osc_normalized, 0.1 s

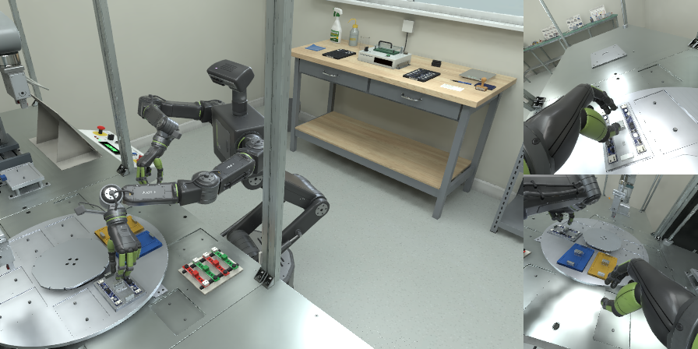R 442 177 109, 1 37 -93, 96 24 11, 26, tips 15 26 125, 24 67 126, 7 67 125, -10 40 66, -21 39 59. L 633 537 68, 29 25 -92, 37 -92 -13, 25, tips 15 -27 124, 23 -67 126, 6 -66 125, -10 -40 66, -21 -39 59. Base. Camera 650 1512 939, -37 -77 -52, -90 43 2

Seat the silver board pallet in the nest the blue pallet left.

[0.000, 0.000, 0.000, 0.000, 0.000, 0.000, 0.46, 0.000, 0.000, 0.000, 0.000, 0.000, 0.000, 0.000, 0.000, 0.000, 0.000, 0.000, 0.000, 0.000, 0.000, 0.000, 0.001, -0.004, -0.018, 0.000, 0.000, 0.000, 0.48, 0.000, 0.000, 0.000, 0.000, 0.000, 0.000, 0.000, 0.000, 0.000, 0.000, 0.000, 0.000, 0.000, 0.000, 0.000, 0.000, 0.000, 0.000]
